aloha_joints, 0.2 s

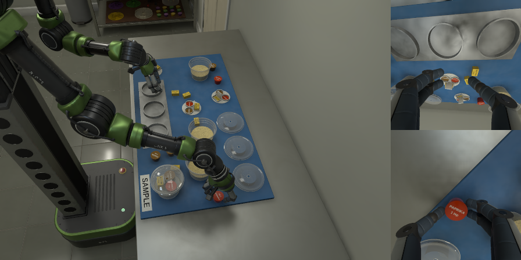R joints 18 20 57 -21 -41 -147, 603 -423 40, 0 0 -100, -77 64 0, 38, tips 0 -28 145, 12 27 146, -12 27 146. L joints -32 -9 108 -42 -97 -65, 438 96 136, 33 -9 -94, 16 99 -4, 45, tips 0 31 145, 12 -30 146, -12 -30 147. Torso joints 821. Base. Camera 425 -848 985, 12 61 -78, 98 -17 2
[-0.566, -0.160, 1.879, -0.730, -1.685, -1.130, 0.35, 0.000, 0.031, 0.145, 0.012, -0.030, 0.146, -0.012, -0.030, 0.147, 0.322, 0.357, 0.997, -0.365, -0.724, -2.570, 0.30, 0.000, -0.028, 0.145, 0.012, 0.027, 0.146, -0.012, 0.027, 0.146, 0.821, 0.000, 0.000, 0.000]

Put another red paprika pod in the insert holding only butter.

[-0.566, -0.160, 1.879, -0.730, -1.685, -1.130, 0.35, 0.000, 0.032, 0.145, 0.012, -0.030, 0.146, -0.012, -0.031, 0.147, 0.322, 0.357, 0.997, -0.365, -0.724, -2.571, 0.24, 0.000, -0.025, 0.145, 0.012, 0.023, 0.146, -0.012, 0.023, 0.146, 0.821, 0.000, 0.000, 0.000]
